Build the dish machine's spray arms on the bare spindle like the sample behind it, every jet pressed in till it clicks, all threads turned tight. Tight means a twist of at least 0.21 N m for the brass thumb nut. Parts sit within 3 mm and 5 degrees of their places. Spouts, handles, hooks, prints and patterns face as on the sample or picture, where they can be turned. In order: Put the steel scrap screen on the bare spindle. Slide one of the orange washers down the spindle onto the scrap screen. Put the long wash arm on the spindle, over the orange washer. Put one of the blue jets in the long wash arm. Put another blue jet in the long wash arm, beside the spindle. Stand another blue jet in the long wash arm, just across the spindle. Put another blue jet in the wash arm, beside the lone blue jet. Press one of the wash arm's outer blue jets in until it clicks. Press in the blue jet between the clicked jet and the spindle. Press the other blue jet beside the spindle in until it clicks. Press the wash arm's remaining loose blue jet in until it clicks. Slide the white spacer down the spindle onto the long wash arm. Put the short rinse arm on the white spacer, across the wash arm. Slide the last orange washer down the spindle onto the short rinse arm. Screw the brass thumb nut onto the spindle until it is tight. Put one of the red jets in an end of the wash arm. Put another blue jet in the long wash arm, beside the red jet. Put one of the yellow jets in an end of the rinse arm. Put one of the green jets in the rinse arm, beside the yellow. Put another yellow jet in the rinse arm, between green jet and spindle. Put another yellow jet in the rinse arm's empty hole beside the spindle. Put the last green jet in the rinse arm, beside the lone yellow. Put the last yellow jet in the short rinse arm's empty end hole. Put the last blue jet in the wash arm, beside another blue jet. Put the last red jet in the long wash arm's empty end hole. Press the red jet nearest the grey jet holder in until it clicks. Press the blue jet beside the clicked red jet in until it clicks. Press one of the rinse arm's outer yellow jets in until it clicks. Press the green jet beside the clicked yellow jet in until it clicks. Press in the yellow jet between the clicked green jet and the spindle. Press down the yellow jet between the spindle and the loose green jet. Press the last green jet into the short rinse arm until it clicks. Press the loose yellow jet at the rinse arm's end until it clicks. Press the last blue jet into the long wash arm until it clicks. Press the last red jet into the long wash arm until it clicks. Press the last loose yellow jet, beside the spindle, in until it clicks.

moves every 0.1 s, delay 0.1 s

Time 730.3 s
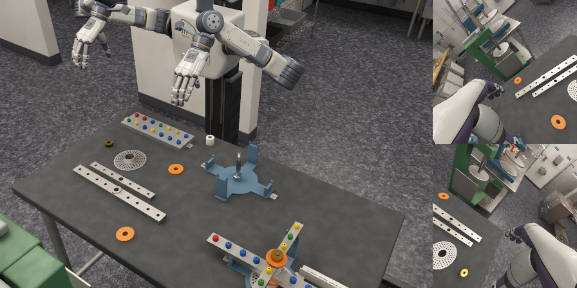C538 R401652561500600500445500417096t515488623i521606624m504606625r487607622l472604602e373636647 L481657517500600500555500584096t515512623i521394624m504394625r487393622l472396602e564654547

hold
B500503501
B500510502
B500520505
B500531507
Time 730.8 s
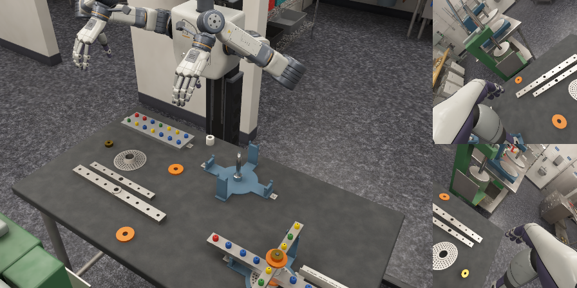C538 R402652560500600500445500417096t515488623i521606624m504606625r487607622l472604602e375636646 L483657516500600500555500584096t515512623i521394624m504394625r487393622l472396602e565654546

B500541510
B500550511
B501557513
B502564515
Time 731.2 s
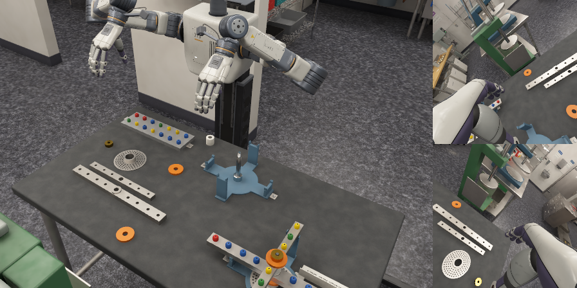C538 R420652547500600500447500415096t515488623i521606624m504606625r487607622l472604602e388636634 L503657506500600500552500585096t515512623i521394624m504394625r487393622l472396602e581654539

B503568516
B503571516
B504572517
B505572517
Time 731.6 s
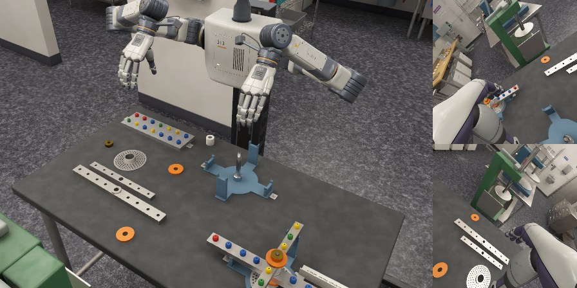C538 R449652527500600500451500413096t515488623i521606624m504606625r487607622l472604602e412636614 L533657489500600500548500588096t515512623i521394624m504394625r487393622l472396602e610654527

B506571517
B506567515
B507563515
B507556513
